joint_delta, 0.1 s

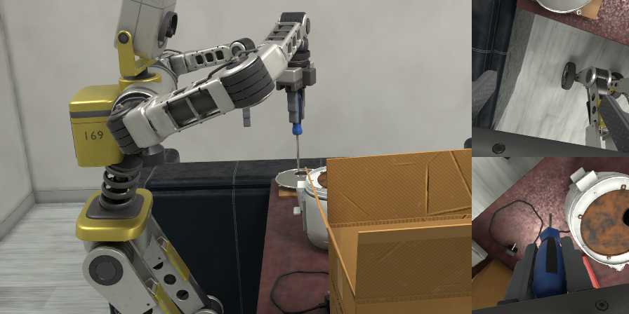R joints 114 27 -88 95 -67 100 100, 409 -78 372, -1 0 -100, 48 88 -1, 24. L joints 132 99 -120 128 93 -103 31, 288 391 241, 0 0 -100, 0 -100 0, 110. Torso joints 397. Base. Camera 310 -1608 817, -3 94 -33, 100 1 -7

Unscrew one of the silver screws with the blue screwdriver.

R501500500502500500502476 L500501501501500499500500 B549501518
